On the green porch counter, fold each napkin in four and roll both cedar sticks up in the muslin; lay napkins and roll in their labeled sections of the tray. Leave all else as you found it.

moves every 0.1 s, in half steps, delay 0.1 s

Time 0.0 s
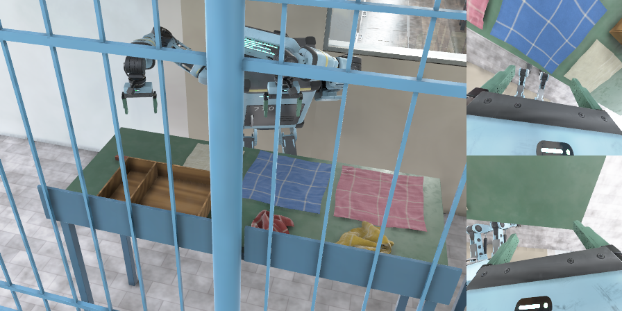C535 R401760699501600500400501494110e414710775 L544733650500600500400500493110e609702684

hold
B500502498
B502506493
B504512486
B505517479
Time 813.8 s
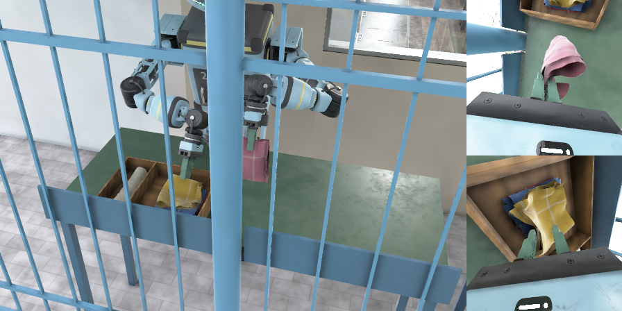C535 R456770602479582447470443424032e402722673 L514732591488590458524544587004e587712640

R504482514
R503488508
hold
hold
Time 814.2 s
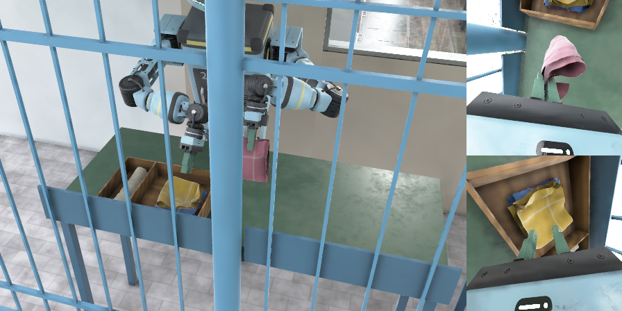C535 R457767604479582447470443424032e402720673 L514732591488590458524544587004e587712640

hold
R500498500 L500498500
Re497498494 L500496500e499500496
R500498500e495504493 L500496500e499506492
R500500500e493514491 Le496516488
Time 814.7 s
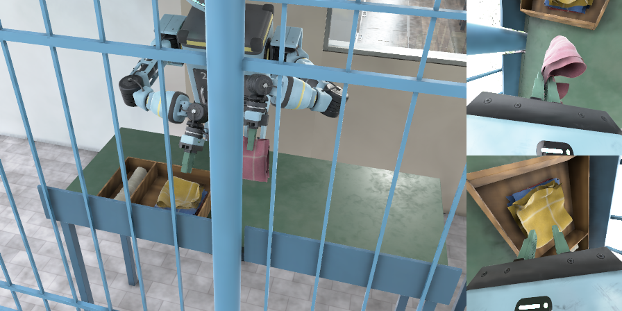C535 R457766604479582447470443424032e401720673 L514732591488590458524544587004e587712640

R500494498498500500500e492518489 L500494500498500500500e494518487
Re494524487 Le492522485
R500496500e494524487 Le491524483
Re496526486 Le489526483
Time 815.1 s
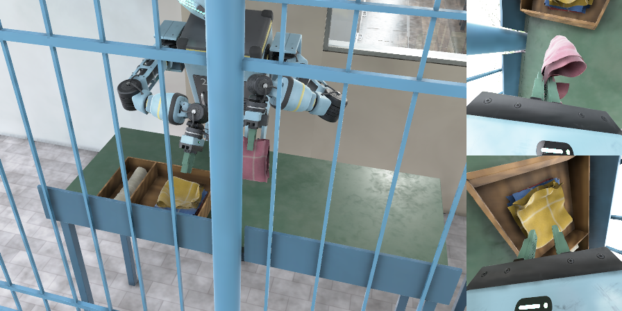C535 R457767604479582446470443424032e400724671 L514732591488590458524544587004e586716638

Re496526486 Le487524484
Re498526486 Le488524486
R500500500e498526488 L500500500e488524486
Re500522490 Le488520488
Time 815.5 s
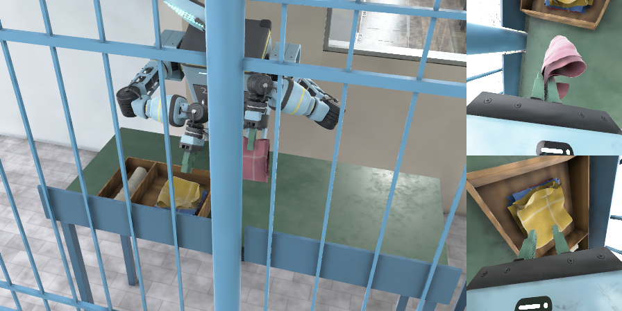C535 R456766605479582446470442424032e399730668 L514732591488590458524544587004e584722634

Re501520492 L500500500e488518490
R502500500e501518494 Le491514491
Re501516494 L500502498e493512493
R500502500 L500502498e493510495
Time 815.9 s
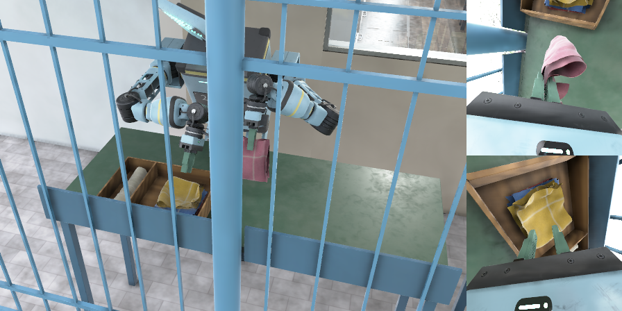C535 R457766604479582446470442424032e399735666 L514732591488590458524544586004e582726632

hold
hold
hold
hold
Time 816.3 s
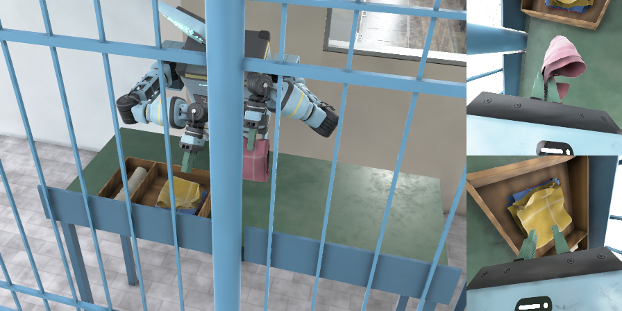C535 R457766604479582446471442424032e399736665 L514732591488590457524544586004e581727632

hold
R500504490509498494506
R501506482517494491512
R502506475522492488500
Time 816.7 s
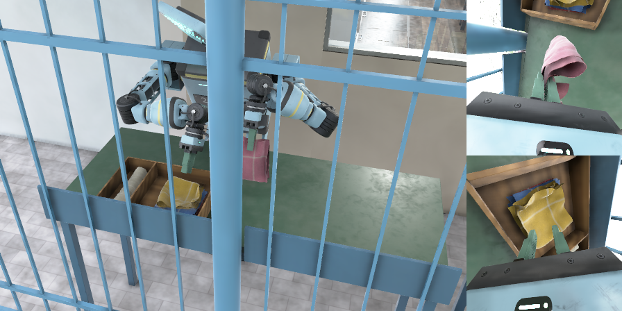C535 R457767604480583448470445422036e399736665 L514732591488590457524544586004e581728632

R502508473524492486509
R502508471526492486500
R502510471528490485500
R502512473530490483500
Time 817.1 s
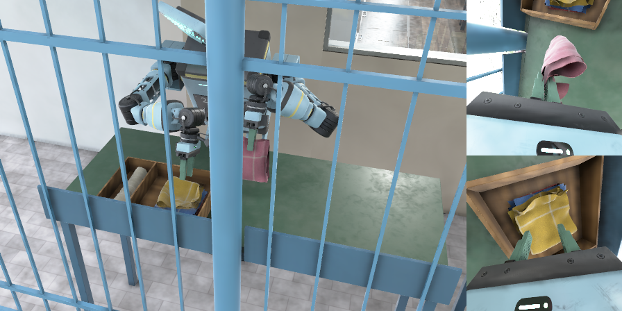C535 R457768598491593463471463412053e402736664 L514732591488590457524544586004e581728632

R502516473528490483500
R500522474526490484500
R501526478524492484503
R501526482520494485500
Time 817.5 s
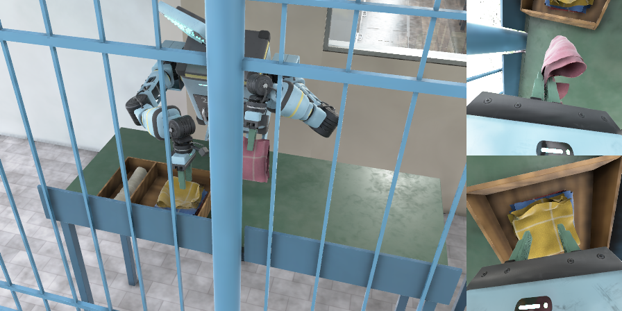C535 R458772592505599484475486404053e410735662 L514732591488590457524544586004e581728632

R499524484517494489500
R498516490511496494500
R500506498504500497500
R500500500
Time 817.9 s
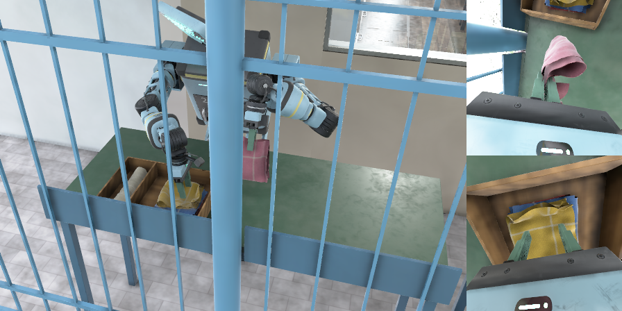C535 R458776589514599498479501402056e420734660 L514732591488590457524544586004e581728632

hold
hold
hold
hold
hold
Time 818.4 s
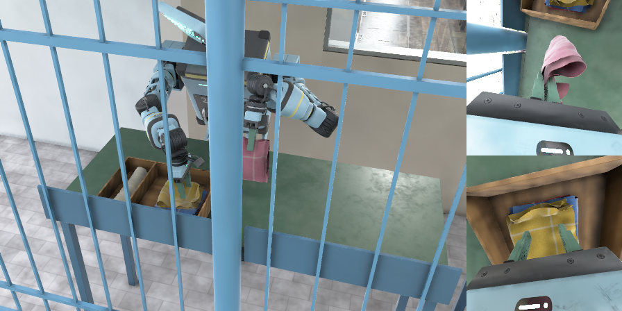C535 R458776589514599497478501402056e419734660 L514732591488590457524544586004e581728632

hold
R502506500
R504512497
R506514497500500502500
R506514499
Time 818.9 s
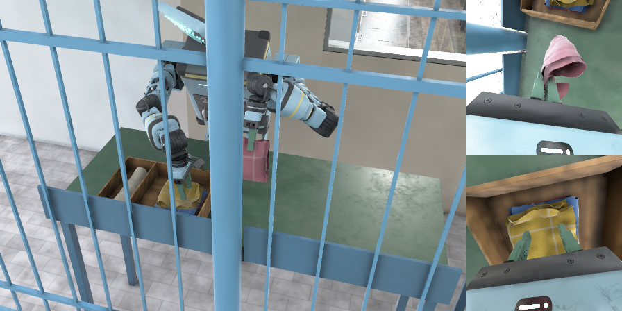C535 R458778589514599497478501402056e420734660 L514732591488590457524544586004e581728632

R508514499
R510514498500500502500
R512512498
R514512496500500502500
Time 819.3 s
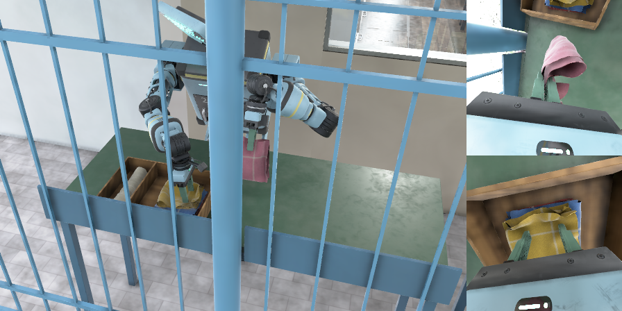C535 R460781588512599498478501402056e422735660 L514732591488590457524544586004e581728632

R515510494501500504500
R517506495
R517504495501500504500
R515506496501500504497
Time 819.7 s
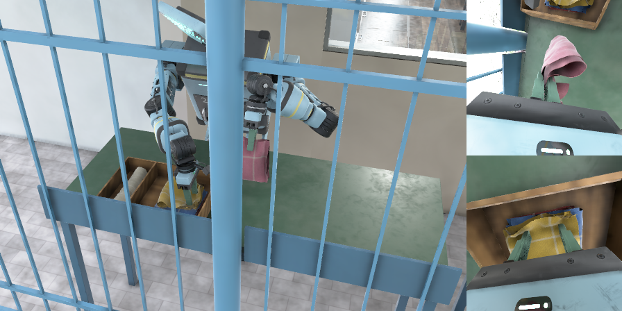C535 R464783587510599498478500402056e428735660 L514732591488590457524544586004e581728632

R515508496
R510508496500500502500
R506506497
R504504499
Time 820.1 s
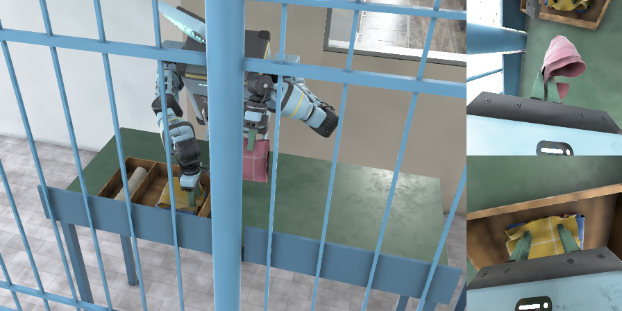C535 R466784587508600499478501402053e435733660 L514732591488590457524544586004e581728632

hold
hold
R500500500500500502503
hold
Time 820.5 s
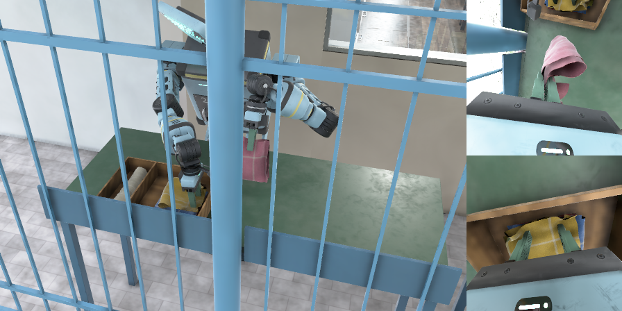C535 R467785587508600499478500402053e436733660 L514732591488590457524544586004e581728632

R500500500500500500500
R500500500500500498497
hold
R500500500500500500500
